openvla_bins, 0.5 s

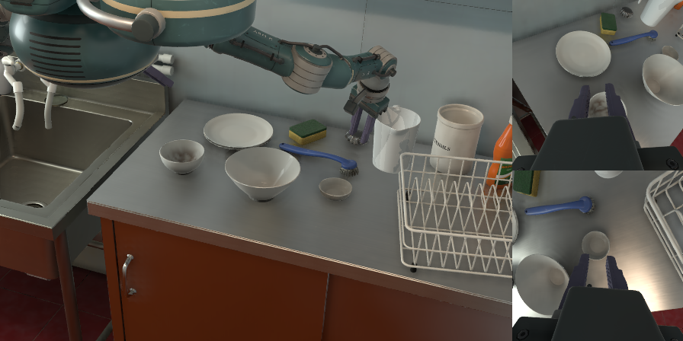R 243 -87 1673, -7 61 79, 69 60 -40, 24. L -232 -227 1819, 66 44 60, 59 19 -79, 21. Camera 1031, 3 -84 -54

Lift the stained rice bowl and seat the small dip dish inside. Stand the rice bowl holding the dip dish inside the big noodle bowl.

127 157 147 128 128 128 75 127 157 147 128 128 128 67
